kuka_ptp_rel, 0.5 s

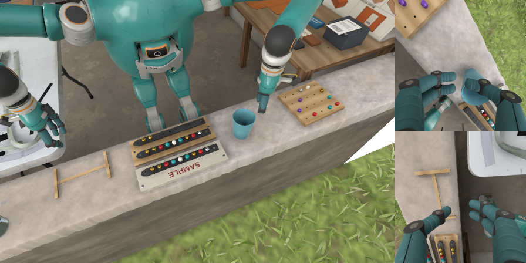R joints 90 118 -61 126 107 -78 -146, 381 -398 123, -1 1 -100, -100 0 1, 33, tips 0 -25 145, 12 24 146, -12 24 147. L joints 120 79 -83 107 -79 85 18, 510 242 119, -1 0 -100, 81 -59 0, 14, tips 0 16 129, 12 -15 130, -12 -15 130. Torso joints 329. Base. Camera 901 -101 679, -55 16 -82, 36 93 -5

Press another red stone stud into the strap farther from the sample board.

R: PTP_REL {A1 -0.22, A2 -0.17, A3 -0.22, A4 -0.01, A5 -0.23, A6 0.25, A7 0.04}
R: GRIP(32.8)
L: PTP_REL {A1 -5.81, A2 7.94, A3 -1.18, A4 -10.73, A5 -0.64, A6 -2.30, A7 -20.85}
L: GRIP(14.1)
SET_torso({t1 1.9})
